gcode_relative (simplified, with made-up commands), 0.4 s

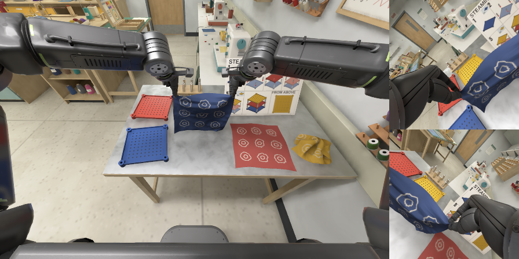R 565 -139 257, 0 0 -100, 100 4 0, 0, tips 8 32 105, 14 42 105, 5 38 53, -8 36 47, -18 35 43. L 565 74 256, 0 0 -100, -100 4 0, 0, tips 13 -33 105, 14 -44 106, 5 -38 52, -9 -36 47, -18 -35 43. Base. Head 0 50. Camera 131 0 565, 64 0 -77, 0 -100 0

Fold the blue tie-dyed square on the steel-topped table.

T1 G91 G1 X2.9 Y0.0 Z3.9 A0.0 B0.0 C0.2 S0.4
T2 G91 G1 X3.3 Y-0.3 Z4.0 A0.0 B0.2 C-0.4 S0.3
